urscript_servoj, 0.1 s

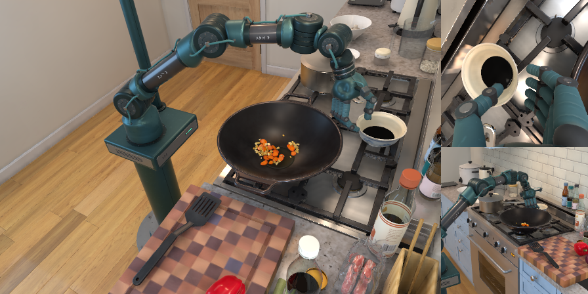R joints -12 49 46 17 60 134, 836 119 1035, 41 -5 -91, -68 -68 -27, 36, tips 0 -28 144, 35 26 147, 12 26 147, -12 26 147, -35 26 147. Camera 925 -725 1655, -44 61 -66, 86 50 -10
servoj([-0.2160, 0.8558, 0.8084, 0.2895, 1.0545, 2.3336])
rq_move(183)
set_thumb([0.000, -0.028, 0.144])
set_index([0.035, 0.026, 0.147])
set_middle([0.012, 0.026, 0.147])
set_ring([-0.012, 0.026, 0.147])
set_little([-0.035, 0.026, 0.147])

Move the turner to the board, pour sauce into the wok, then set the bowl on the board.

servoj([-0.2022, 0.8878, 0.8050, 0.2388, 1.0322, 2.3715])
rq_move(199)
set_thumb([0.000, -0.026, 0.144])
set_index([0.035, 0.023, 0.147])
set_middle([0.012, 0.023, 0.147])
set_ring([-0.012, 0.023, 0.147])
set_little([-0.035, 0.023, 0.147])
